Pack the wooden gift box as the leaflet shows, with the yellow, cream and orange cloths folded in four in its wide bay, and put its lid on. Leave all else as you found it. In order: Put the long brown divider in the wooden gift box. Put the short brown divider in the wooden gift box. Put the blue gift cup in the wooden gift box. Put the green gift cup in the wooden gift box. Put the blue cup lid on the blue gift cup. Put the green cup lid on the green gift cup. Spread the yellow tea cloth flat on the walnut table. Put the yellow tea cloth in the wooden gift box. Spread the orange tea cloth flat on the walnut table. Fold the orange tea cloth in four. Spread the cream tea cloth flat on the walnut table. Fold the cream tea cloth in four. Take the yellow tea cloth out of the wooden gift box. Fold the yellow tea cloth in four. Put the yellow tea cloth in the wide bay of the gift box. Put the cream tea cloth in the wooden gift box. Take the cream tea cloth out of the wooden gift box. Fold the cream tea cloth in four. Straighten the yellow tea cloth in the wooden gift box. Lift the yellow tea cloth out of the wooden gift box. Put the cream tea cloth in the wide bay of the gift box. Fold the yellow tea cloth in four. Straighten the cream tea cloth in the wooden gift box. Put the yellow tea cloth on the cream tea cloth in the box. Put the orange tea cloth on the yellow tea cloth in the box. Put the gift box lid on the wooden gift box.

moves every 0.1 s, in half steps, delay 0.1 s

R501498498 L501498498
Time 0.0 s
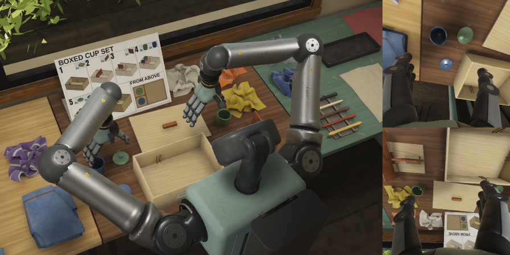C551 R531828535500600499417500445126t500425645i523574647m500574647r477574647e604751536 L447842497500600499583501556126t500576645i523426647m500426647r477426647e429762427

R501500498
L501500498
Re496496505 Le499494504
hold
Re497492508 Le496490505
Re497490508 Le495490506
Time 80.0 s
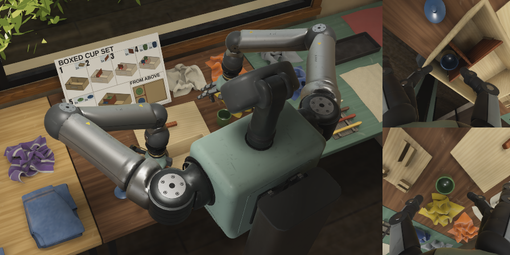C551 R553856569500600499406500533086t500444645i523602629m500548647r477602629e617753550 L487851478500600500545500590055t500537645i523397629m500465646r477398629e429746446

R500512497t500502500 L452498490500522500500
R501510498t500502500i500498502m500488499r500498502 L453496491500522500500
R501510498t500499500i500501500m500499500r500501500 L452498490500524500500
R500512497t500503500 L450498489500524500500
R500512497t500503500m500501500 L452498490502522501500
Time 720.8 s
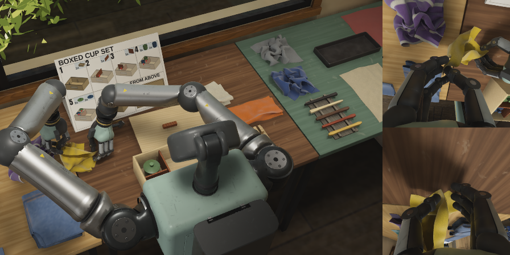C551 R431879523477595478568500427016t500481645i523517647m500515647r477519646e518790516 L402849503498600498588503548000t500504645i523496646m500487647r477503645e401753433

Rt500505500i500495500m500494500r500496500
Rt500505500i500495500m500494500r500496500
Rt500505500i500495500m500494499r500496500
Rt500505500i500495500m500494499r500496500
Rt500505500i500495500r500496500
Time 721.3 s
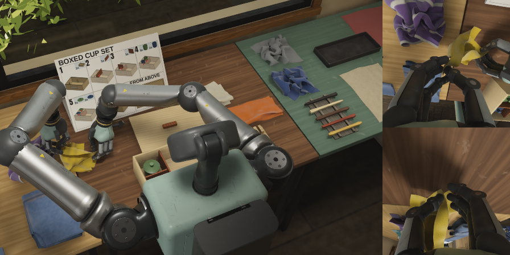C551 R431879523477595478568500427002t500488645i523510647m500507646r477513646e518790516 L402849503498600498588503548000t500504645i523496646m500487647r477503645e401753433

Rt500505500i500495500m500497500r500496500
Rt500505500i500495500m500495500r500496500
Rt500506500i500495500r500496500
Rt500507499i500494500m500493499r500496500
Rt500502499m500498499r500495500
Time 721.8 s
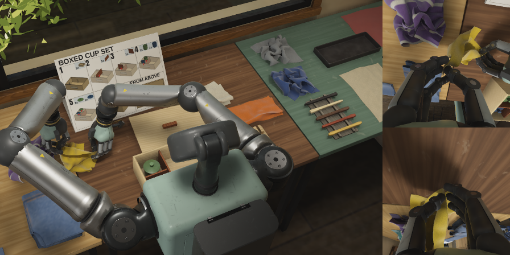C551 R431879523477595478568500427000t500490647i523503647m500507648r477508646e518790516 L402849503498600498588503548000t500504645i523496646m500487647r477503645e401753433

Rr500495500
Rr500495500
Rr500495500
Rt500506498i500499499m500495498r500500499
Rt500509497i500497499m500494498r500500499
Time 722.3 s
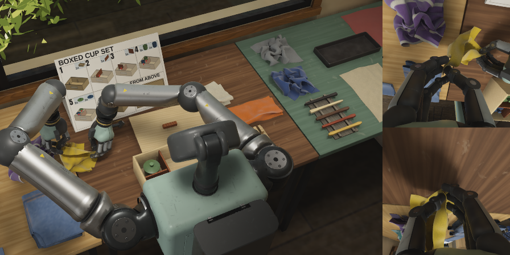C551 R431879523477595478568500427000t500490646i523499646m500507648r477502646e518790516 L402849503498600498588503548000t500504645i523496646m500487647r477503645e401753433

Rt500511495i500496498m500492497r500499498
hold
hold
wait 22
R504490501
R506480502
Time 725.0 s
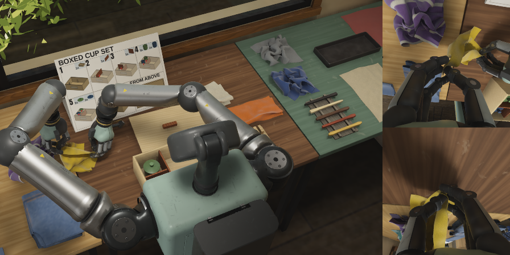C551 R431879523477595478568500427000t500491645i523496645m500508648r477501645e518790516 L402849503498600498588503548000t500504645i523496646m500487647r477503645e401753433

R508472503
R508468503
R508466503
R508466503
R509474502
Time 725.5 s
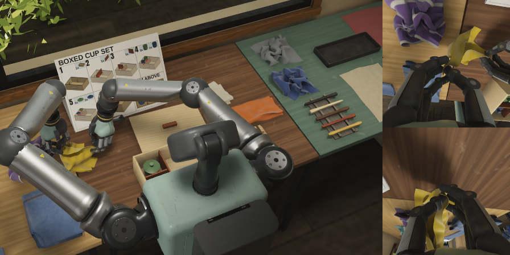C551 R432872525476595478568500427000t500491645i523496645m500508648r477501645e520785517 L402849503498600498588503548000t500504645i523496646m500487647r477503645e401753433

R506480502
R504490501
R504496498
hold
hold
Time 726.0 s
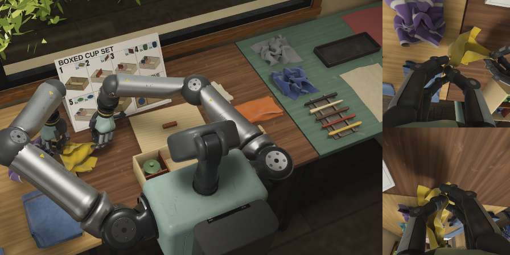C551 R433868525476595478568500427000t500491645i523496645m500508648r477501645e521783518 L402849503498600498588503548000t500504645i523496646m500487647r477503645e401753433

hold
hold
hold
Rt500509496
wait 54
R504496501 L503496500502496501500
R506492502 L503496500502492501500
R507488501 L503494502500486500500
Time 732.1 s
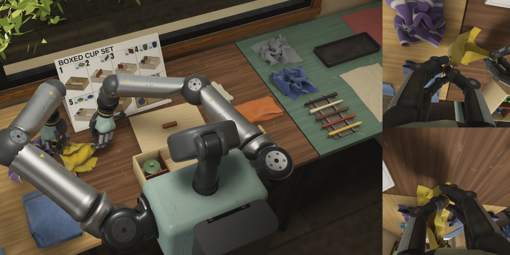C551 R433868525476595478568500427000t500492645i523496645m500508648r477501645e521783518 L402849504498600499587503550000t500504645i523496646m500487647r477503645e400753433

R509486502 L505492504500480500500
R509482505 L505490504500476500500
R512480504 L503488505500472500500
R512480504 L505488507500472500500
R512480504 L505488507500470500500
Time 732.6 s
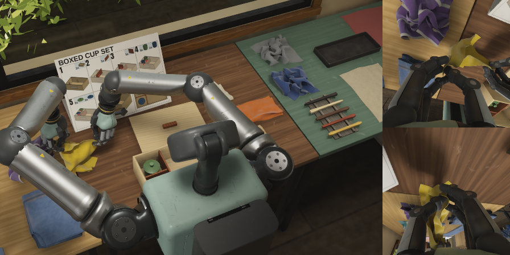C551 R435864527476595478568500427000t500492645i523496645m500508648r477501645e523780519 L402847505498600498574503568000t500504645i523496646m500487647r477503645e401754434

R512480504 L505488507500470500500
R512480504 L503490505500470500500
R512478504 L503490505500470500500
R512480504 L503488505500472500500
R511480506 L503488505500472500500e507496513
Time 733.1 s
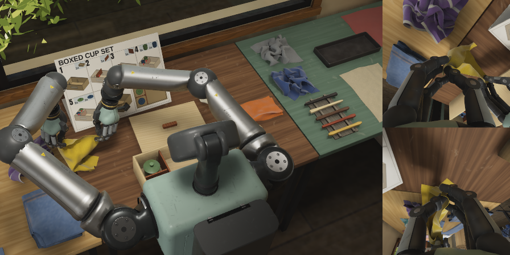C551 R437859528476595478568500427000t500492645i523496645m500508648r477501645e526777520 L403845507499600498552502586000t500504645i523496646m500487647r477503645e401754436

R511480506 L503488505500470500500
R512478504 L505488507500470500500
R512480504 L506490505500470500500
R512480504 L505488504500472500500
R512480504 L503488505500472500500
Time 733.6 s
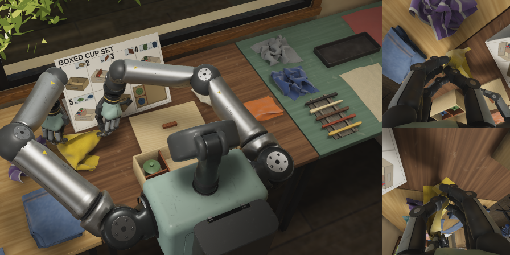C551 R439854530476595478568500427000t500492645i523496645m500508648r477501645e528774521 L403842509500600497528503596000t500504645i523496645m500487647r477503645e402754437

R511480506500502500500 L505488507500470500500
R511480506500504500500 L504488508499470502500e514492514
R509480505500504500500 L502488507499470502500e520484516
R509482507500504500500 L502486507500470500500e516490515
R509482507499506502500 L502486507498472499500
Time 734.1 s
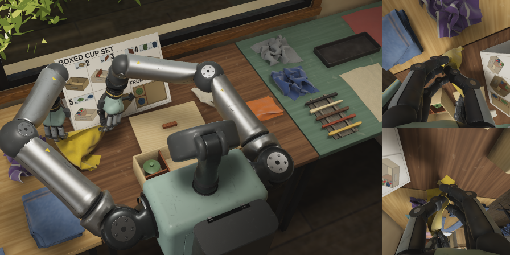C551 R441849532476595479566500425000t500492645i523496645m500508648r477501645e530771522 L403839511500600497497503600000t500504645i523496645m500487647r477503645e405752440

R508480506497506500500 L502488507498472499500
R508480509498506499500 L504488508500470500500e510496516
R508482506500506500500 L502488507500470500500e514490514
R511482506500506500500 L502486507500470500500e513494516
R511480506500506500500 L502486507500470500500
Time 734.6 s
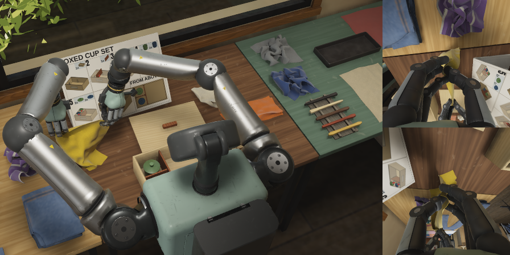C551 R443844534475594479562499421000t500492645i523496645m500508648r477501645e532769522 L403836513502600496469504595000t500504645i523496645m500487647r477503645e408750442

R509480507499506502500 L504488508500472500500
R508482506499506502500 L502490507498472499500e515496517
R508482509500506500500 L502488507498470499500e519490518
R509480507500504500500 L502486507499470502500e515496517
R509480507500506500500 L502486507499470502500e510502516
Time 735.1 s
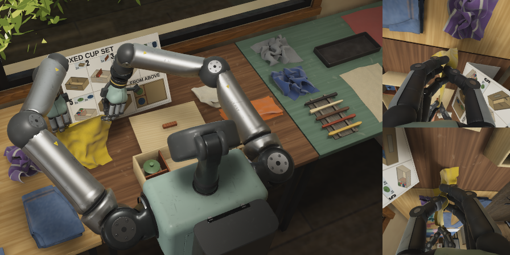C551 R444839537473594480557499418000t500492645i523496645m500508648r477501645e534767523 L403833516503600496444505583000t500503645i523496645m500487647r477503645e410749445

R509482507500506500500 L502486507500472500500e509504515
R508482506499506502500 L504488508500472500500e512498514
R508482506r500499500 L502488507498470499500e516494515
R508482506500504500500 L502486507498470499500e514498514
R507482508500504500500 L501486506500470500500
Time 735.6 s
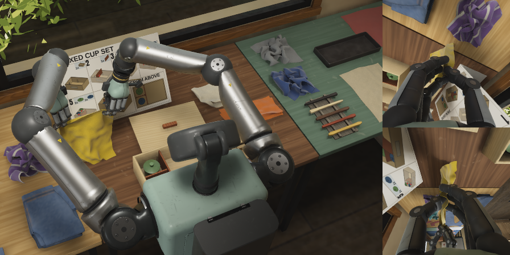C551 R445834539472594481553499415000t500492645i523496645m500508648r477502645e536765523 L403830518504600496423506563000t500503644i523496645m500487647r477503645e413747447

R505482507500504500500 L501488506501472498500
R505482507500504500500e493486489 L501488506500472497500e510500513
R505484507500504500500e493484489 L501486506498470499500e517494514
R507484508500504500500e495488491 L502484507498470499500e513498513
R507484508500504500500 L502486504500472497500e506504512
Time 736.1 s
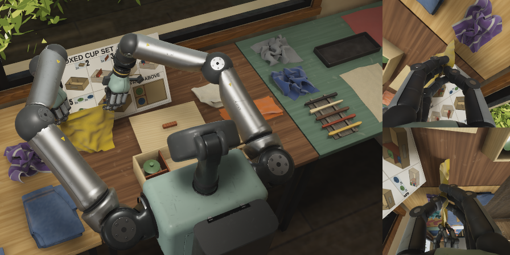C551 R446830541471594482550498413000t500492645i523496645m500508648r477502646e536761521 L403827521507600497408507539000t500503644i523496645m500486647r477503645e415747448

R505482507500504500500 L501488506500470497500e506506512
R505482507 L501488506500470500500e510502513
R505482509500504500500 L502488504500472500500e511498511
R507482508 L502486504498470499500e511500511
R505484507500504500500 L501486506500472497500e507504513
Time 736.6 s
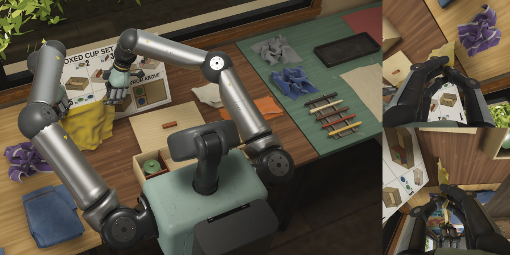C551 R446825544471594483547498412000t500492645i523496645m500508648r477502646e534759519 L403824523509600499401509512000t500503644i523496645m500486647r477503645e416746449

R505486507 L501490506500474497500e509502512
R505488504500502500500 L500492503500476500500e511498509
R505488504500502500500 L502490501500482500500e509498507
R506490502 L504490501500486500500
R506492502499502502500e502492497 L502494501500488500500
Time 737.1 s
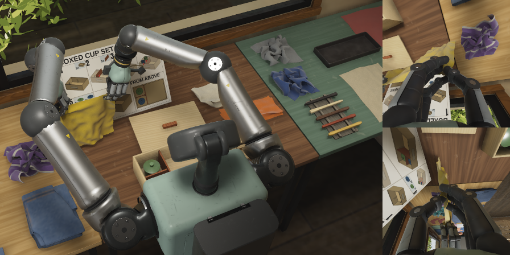C551 R446822546471594483545498411000t500492645i523496645m500508648r477503646e533757517 L403821524510599501401510490000t500503644i523496645m500486648r477503645e417745450

L502498501500492500500
L503498500500496500500
hold
R504496498 L502498497
hold
